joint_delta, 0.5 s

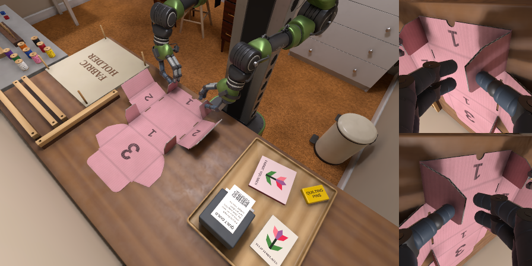R joints -8 -21 114 -3 -74 -82, 394 -99 75, 25 64 -72, -21 77 61, 22, tips 0 -21 146, 12 17 146, -12 17 146. L joints -12 -21 114 -4 -74 -77, 394 80 75, 26 -64 -72, 22 77 -60, 21, tips 0 21 146, 12 -18 146, -12 -18 147. Torso joints 739. Base. Camera 824 408 690, -41 -34 -84, -65 76 1

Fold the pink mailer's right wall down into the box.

R616497517539488380498t500502500i500500500m500500500 L616489522540494380499t500498500i500500500m500500500 B500500500
